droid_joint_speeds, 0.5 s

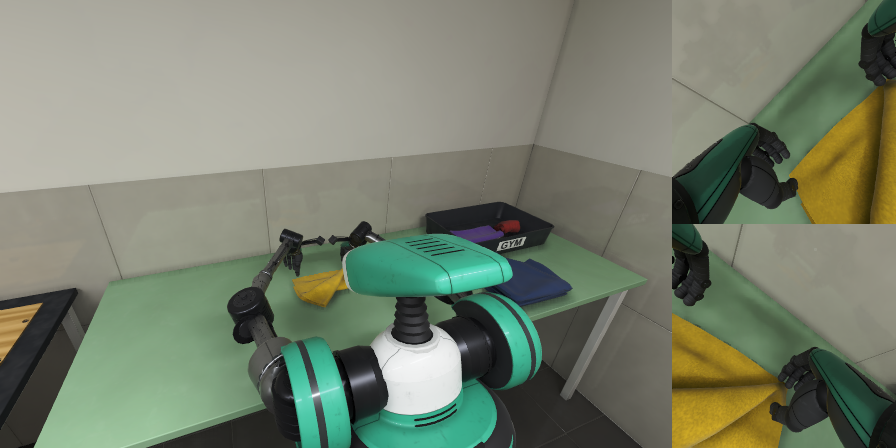R joints 86 21 -56 69 40 -80 39, 720 -121 52, -4 1 -100, 100 -5 -4, 30, tips 15 24 124, 21 71 126, 4 67 124, -13 70 122, -28 71 109. L joints 99 17 -75 54 62 -65 27, 747 80 56, -3 1 -100, -98 19 3, 30, tips 15 -25 124, 21 -69 125, 4 -70 125, -13 -70 122, -28 -72 109. Torso joints 143. Base. Camera -271 288 774, 84 -30 -45, -34 -94 1

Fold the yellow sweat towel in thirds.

[0.00, 0.02, 0.01, 0.01, 0.04, 0.04, -0.10, 0.61, 0.000, -0.007, 0.000, 0.000, 0.005, 0.000, 0.000, 0.008, 0.001, 0.000, 0.007, 0.000, 0.001, 0.009, 0.000, 0.00, -0.01, 0.00, -0.01, 0.00, 0.00, 0.00, 0.69, 0.000, 0.000, 0.000, 0.000, 0.000, 0.000, 0.000, 0.000, 0.000, 0.000, 0.000, 0.000, 0.000, 0.000, 0.000, 0.000, 0.000, 0.000, 0.000]
